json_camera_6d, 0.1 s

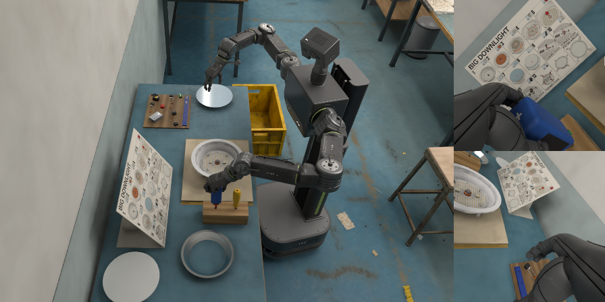R -63 -326 1920, -6 68 73, -72 48 -50, 70, tips 13 0 105, 20 80 107, 5 84 106, -8 34 55, -18 33 50. L -42 152 1516, -5 67 74, 100 3 4, 36, tips 13 -14 105, 20 -63 105, 5 -63 105, -9 -36 47, -18 -35 42. Base. Camera 1410, 5 -68 -74
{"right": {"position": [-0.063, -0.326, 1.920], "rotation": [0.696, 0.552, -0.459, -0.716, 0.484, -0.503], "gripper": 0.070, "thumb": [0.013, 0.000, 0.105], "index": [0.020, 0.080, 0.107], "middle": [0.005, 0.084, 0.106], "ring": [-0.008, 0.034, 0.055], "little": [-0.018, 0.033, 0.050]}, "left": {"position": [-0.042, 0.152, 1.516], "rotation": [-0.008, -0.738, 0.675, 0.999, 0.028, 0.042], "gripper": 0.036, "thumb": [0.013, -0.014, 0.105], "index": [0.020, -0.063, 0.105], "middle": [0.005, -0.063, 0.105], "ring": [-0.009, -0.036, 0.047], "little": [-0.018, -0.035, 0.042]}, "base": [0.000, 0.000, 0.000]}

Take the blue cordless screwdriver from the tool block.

{"right": {"position": [-0.059, -0.275, 1.904], "rotation": [0.803, 0.466, -0.371, -0.591, 0.547, -0.593], "gripper": 0.053, "thumb": [0.013, 0.010, 0.105], "index": [0.020, 0.073, 0.105], "middle": [0.005, 0.073, 0.106], "ring": [-0.008, 0.034, 0.055], "little": [-0.018, 0.033, 0.049]}, "left": {"position": [-0.040, 0.124, 1.486], "rotation": [-0.009, -0.737, 0.676, 0.999, 0.027, 0.043], "gripper": 0.021, "thumb": [0.015, -0.046, 0.094], "index": [0.018, -0.046, 0.101], "middle": [0.005, -0.046, 0.099], "ring": [-0.009, -0.036, 0.047], "little": [-0.018, -0.035, 0.042]}, "base": [0.000, 0.000, 0.000]}
